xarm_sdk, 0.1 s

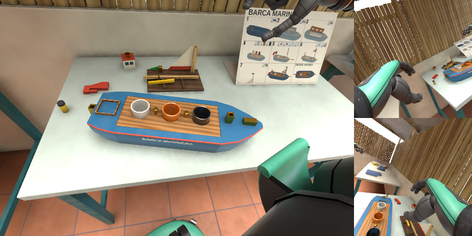R 364 -393 343, 32 59 -74, 66 42 62, 61, tips 15 8 125, 24 84 125, 7 85 125, -10 40 66, -21 39 60. L 367 410 344, 31 -59 -74, -65 43 -62, 61, tips 15 -9 124, 23 -84 125, 7 -84 125, -10 -40 66, -21 -39 59. Base. Head -32 43. Camera 137 -43 461, 51 -38 -77, -52 -85 8
right.set_servo_cartesian([363.6, -392.8, 342.7, 140.0, -14.8, 134.9])
right.set_gripper_position(541)
right.move_thumb(14.8, 8.5, 124.7)
right.move_index(23.6, 84.4, 125.2)
right.move_middle(6.7, 84.7, 125.3)
right.move_ring(-10.0, 39.8, 65.9)
right.move_little(-21.4, 38.6, 59.7)
left.set_servo_cartesian([367.0, 410.4, 343.6, -140.0, -14.5, -135.5])
left.set_gripper_position(537)
left.move_thumb(15.2, -8.6, 124.4)
left.move_index(23.4, -84.3, 125.5)
left.move_middle(6.7, -84.2, 125.3)
left.move_ring(-9.9, -40.3, 65.9)
left.move_little(-21.1, -38.8, 59.4)
base.move(0.0, 0.0, 0.0)
head.move(-31.6, 42.9)

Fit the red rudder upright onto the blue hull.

right.set_servo_cartesian([363.4, -393.3, 342.6, 140.0, -14.8, 134.9])
right.move_thumb(14.7, 8.6, 124.7)
right.move_index(23.6, 84.5, 125.2)
right.move_ring(-10.0, 39.7, 65.8)
right.move_little(-21.2, 38.6, 59.8)
left.set_servo_cartesian([366.8, 410.0, 343.9, -139.9, -14.4, -135.5])
left.set_gripper_position(538)
left.move_thumb(15.4, -8.2, 124.4)
left.move_index(23.3, -83.7, 125.4)
left.move_middle(6.7, -84.1, 125.3)
left.move_ring(-9.9, -40.4, 65.3)
left.move_little(-20.8, -38.8, 59.3)
base.move(14.1, 58.7, 0.0)
head.move(-31.5, 42.9)
